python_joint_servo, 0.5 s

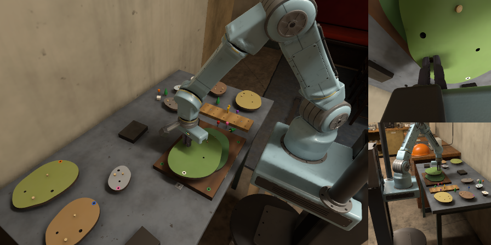R joints -51 37 -22 118 18 35 104, 433 247 880, 0 0 -100, -97 25 0, 7. Torso joints 520. Base. Camera 164 751 1445, 37 -67 -64, -85 -52 5
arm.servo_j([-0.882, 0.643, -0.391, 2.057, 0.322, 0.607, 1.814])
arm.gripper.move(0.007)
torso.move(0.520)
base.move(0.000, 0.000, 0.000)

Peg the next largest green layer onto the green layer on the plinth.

arm.servo_j([-0.727, 0.606, -0.363, 2.158, 0.342, 0.530, 1.667])
arm.gripper.move(0.000)
